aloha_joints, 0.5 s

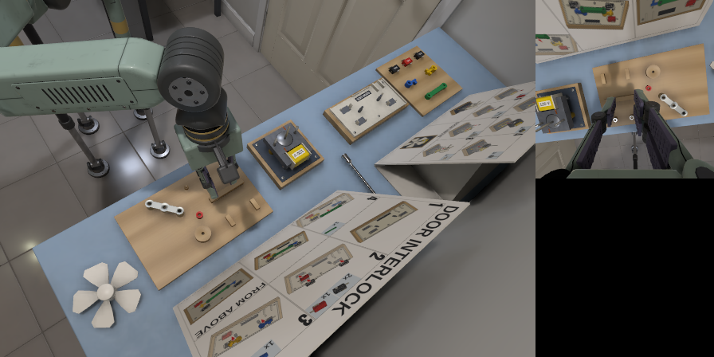R joints 28 105 -76 89 -81 95 64, 764 195 115, 16 10 -98, 2 -99 -10, 29. Torso joints 591. Camera 979 96 642, -32 31 -90, 42 89 16
[0.483, 1.829, -1.320, 1.555, -1.412, 1.658, 1.111, 0.24, 0.591]

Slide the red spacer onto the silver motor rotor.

[0.466, 1.801, -1.426, 1.413, -1.370, 1.746, 1.231, 0.24, 0.591]
